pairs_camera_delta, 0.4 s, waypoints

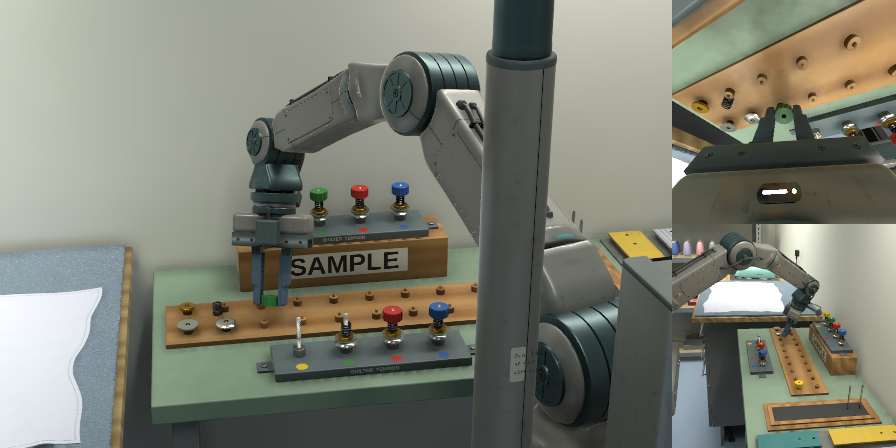R -95 106 1628, -4 100 4, 98 5 -17, 25. Base. Camera 791, -2 -92 -40

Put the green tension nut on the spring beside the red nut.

position x=+63 y=-16 z=-73 rotation rx=+13.0 ry=-10.3 rz=-4.5 grip=-25 | base forward=+0 left=+0 turn_left=+0.0
